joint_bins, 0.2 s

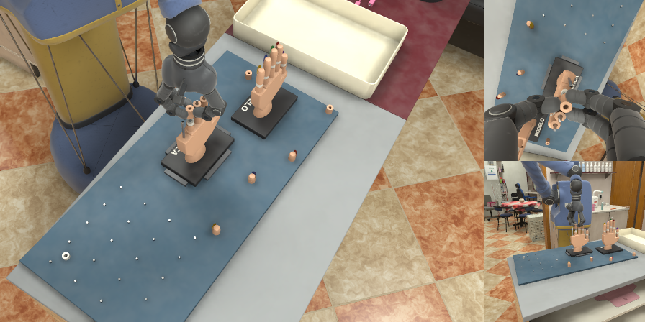R joints 136 20 -127 113 -56 34 -36, 675 -52 215, -3 1 -100, -83 -56 2, 6, tips 0 -17 159, 15 11 160, -15 13 161. Torso joints 613. Camera 1225 -416 1101, -37 36 -85, 63 78 6

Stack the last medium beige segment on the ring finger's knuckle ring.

128 127 125 129 132 126 130 6 128 127 129 128 128 128 128 130 129 129
